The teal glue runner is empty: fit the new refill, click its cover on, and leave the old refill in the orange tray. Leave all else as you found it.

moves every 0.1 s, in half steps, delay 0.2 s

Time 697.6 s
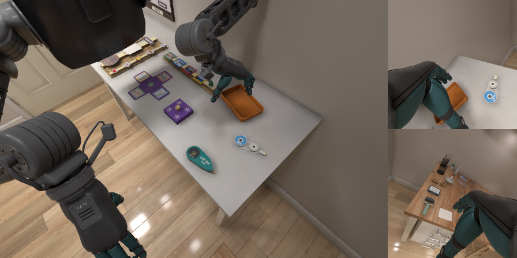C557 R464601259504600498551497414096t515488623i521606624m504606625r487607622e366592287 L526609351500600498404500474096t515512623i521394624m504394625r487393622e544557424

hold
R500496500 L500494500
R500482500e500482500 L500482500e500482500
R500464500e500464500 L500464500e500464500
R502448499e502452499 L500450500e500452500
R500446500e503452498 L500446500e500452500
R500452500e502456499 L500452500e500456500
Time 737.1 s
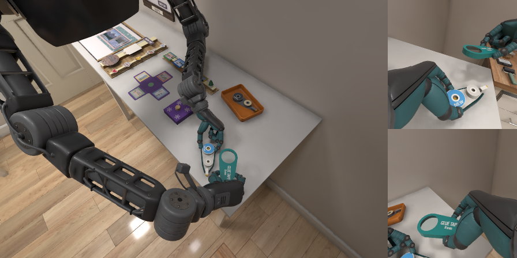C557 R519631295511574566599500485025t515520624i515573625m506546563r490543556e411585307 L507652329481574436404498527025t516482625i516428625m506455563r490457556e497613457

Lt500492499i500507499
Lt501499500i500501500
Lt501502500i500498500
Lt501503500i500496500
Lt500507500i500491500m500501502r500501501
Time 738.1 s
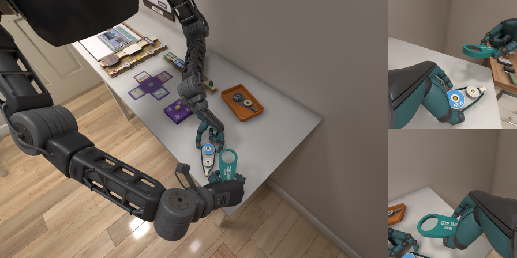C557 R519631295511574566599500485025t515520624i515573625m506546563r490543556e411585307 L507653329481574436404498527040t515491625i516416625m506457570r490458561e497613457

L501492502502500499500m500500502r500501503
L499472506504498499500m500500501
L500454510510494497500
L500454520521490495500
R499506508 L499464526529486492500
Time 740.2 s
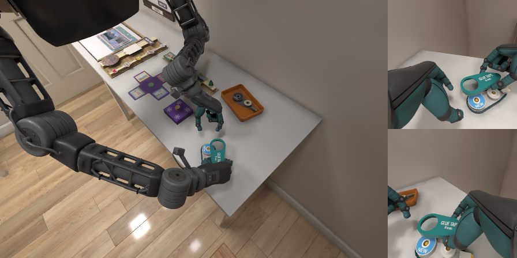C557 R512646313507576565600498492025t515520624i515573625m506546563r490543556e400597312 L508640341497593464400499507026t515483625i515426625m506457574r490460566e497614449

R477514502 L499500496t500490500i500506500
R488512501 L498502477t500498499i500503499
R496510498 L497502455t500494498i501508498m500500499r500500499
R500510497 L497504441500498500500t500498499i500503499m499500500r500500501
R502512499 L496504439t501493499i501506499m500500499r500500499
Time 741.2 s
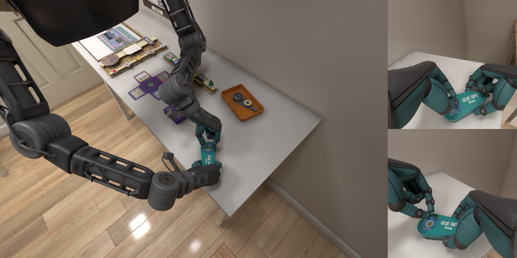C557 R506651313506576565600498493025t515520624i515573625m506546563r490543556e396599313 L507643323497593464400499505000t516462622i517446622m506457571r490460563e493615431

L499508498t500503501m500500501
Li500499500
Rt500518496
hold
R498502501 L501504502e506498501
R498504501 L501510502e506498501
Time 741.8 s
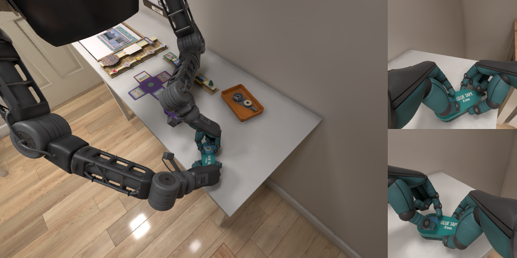C557 R506652313506576565600498493025t515520624i515573625m506546563r490543556e396599313 L506646322497593464400499506008t515470624i515437625m506456574r490460566e492615430

L500516500e501500502
R499506498 L496516501500498500500e497502502
L495516503
R497506500 L493518505
L493522505
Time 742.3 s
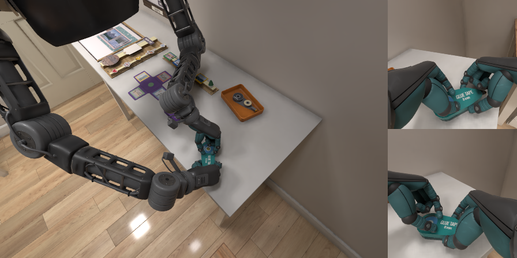C557 R506652313506576565600498493025t516519624i515573625m506546563r490543556e396599313 L506648322498593464400500505008t515470624i516437625m506456574r490460566e493615431

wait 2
Rt498519496 L495522506i499499501
L493524507
hold
L492524506
hold
Lt499500500
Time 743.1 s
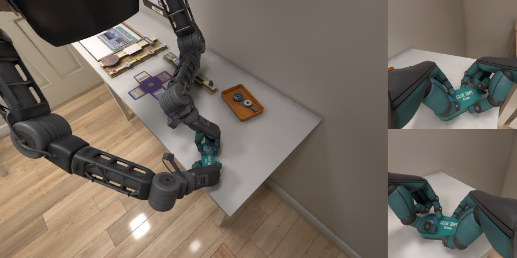C557 R506652313506576565600498493025t515519624i515573625m506546563r490543556e396600313 L506649322499593463400501505008t516470624i516438625m506456574r490460566e492615431

Lt498500501i498498500
L495516503t499513501i498484500
R498500501 L498498501t499529500i498469499
R500498503 L506476505498500501500t499537498i499462497
L515448511487500502500t499527498i499467496
R501498502 L530434515477500502500t500505499i501495500
R501496502 L545438512471500501500t500495501i501508502e530492545
R500490500 L559446507468500501500t501493501i501512503e533488546
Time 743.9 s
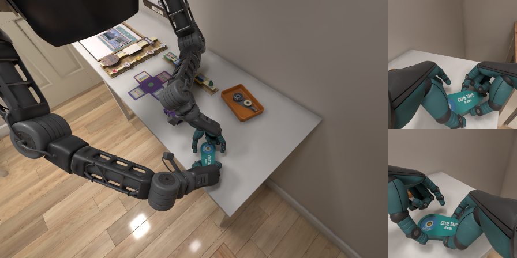C557 R506652313506576565600498493025t514520624i515573625m506546563r490543556e396600313 L508642323497591459400499505061t514503623i514399622m506456574r490460566e494615435

R500486500 L567450501467500502500e531488544
R500486500 L563458499471500501500e526488536
Rt503518497 L556466499478500501500t500499500
L540476498486500500500
L522488499
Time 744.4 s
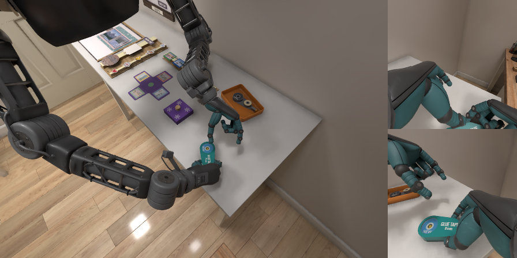C557 R506649314506576565600498493025t512520624i515573625m506546563r490543556e395599312 L522629323496578437400500505048t515496624i515410626m506456574r490460566e502612444

hold
Rt503519496
hold
hold
R500510500
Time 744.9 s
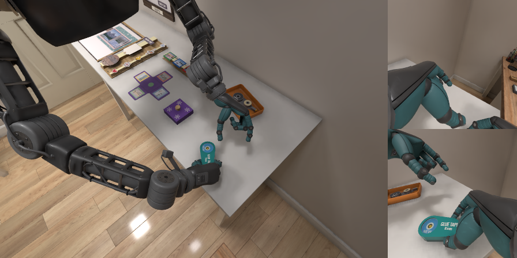C557 R506649314506576565600498493025t513519624i515573625m506546563r490543556e395599312 L526626323496575434400500505048t515496624i515411626m506456574r490460566e502612445

R500518500t503517497i502484497
R500516500t503515497i502486497
Rt503513498i502487498
Rt502512498i502488498 L502500499
Ri501489498
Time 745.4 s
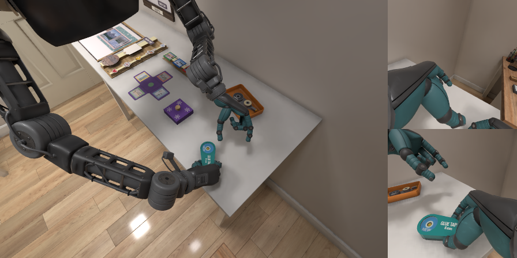C557 R506652314506576565600498493025t515519624i515573626m506546563r490543556e396599313 L526626323496575434400500505048t515496624i515411626m506456574r490460566e502612445

Rt500511498
Rt500506499i500494499
Rt501500500i501500500
Rt500498500i500502500
Rt500496500i500504500
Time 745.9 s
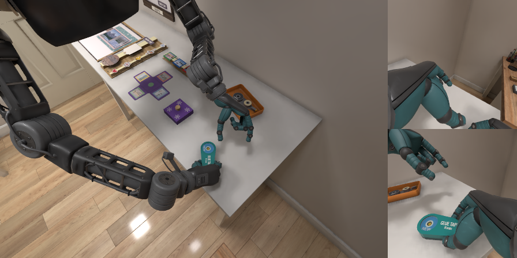C557 R506652314506576565600498493028t515518625i515575626m506546563r490543556e396599313 L527626323496575434400500505048t515496624i515411626m506456574r490460566e502612445

Rt500490500i500510500m500499503r500499502
Rt500485500i500516500m500499505r500498506
Rt500488500i500512500m500500506r500497507
Rt500494500m500500506r500498506
Rm500499505r500499504
Rm500499504r500500503
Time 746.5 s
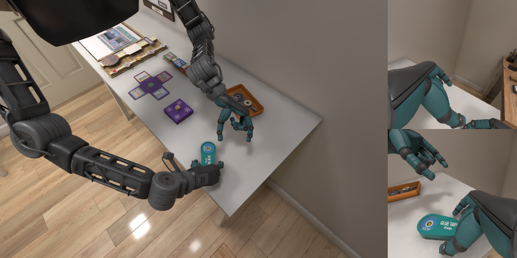C557 R506652314506576565600498493049t515503625i515590626m506545569r490540563e396599313 L527626323496575434400500505048t515496624i515411626m506456574r490460566e502612445

Rm500499503
hold
R499488498
R497466495501500502500
R490446483501502502500
R477436465503504500500e468482466
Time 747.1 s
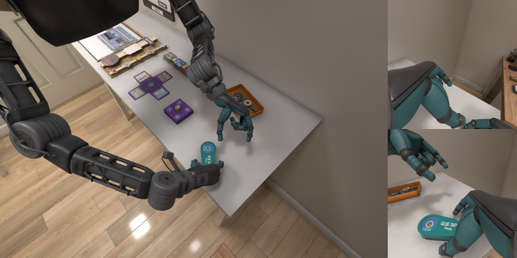C557 R506649313506576565600499493049t515503625i515590626m506543574r490540566e395599312 L527626323496575434400500505048t515496624i515411626m506456574r490460566e502612445

R466438448503504500500
R459446439503504500500
R462454444
R468466452501502502500
R478476466
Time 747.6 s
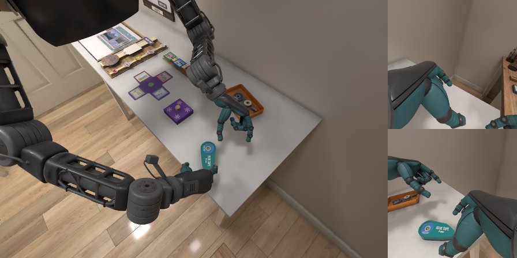C557 R498635301508575566599499489049t515503625i515590626m506543574r490540566e386595304 L527626323496575434400500505048t515496624i515411626m506456574r490460566e502612445

R490488483
hold
hold
hold
hold
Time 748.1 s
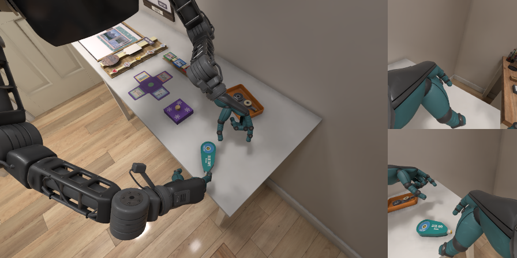C557 R495632297507575566599500489049t515503625i515590626m506543574r490540566e385593303 L527626323496575434400500505048t515496624i515411626m506456574r490460566e502612445

hold
hold
hold
hold
hold
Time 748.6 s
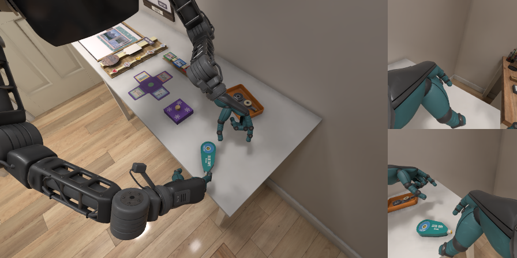C557 R495632297507575566599500489049t515503625i515590626m506543574r490540566e385593303 L527626323496575434400500505048t515496624i515411626m506456574r490460566e502612445

done
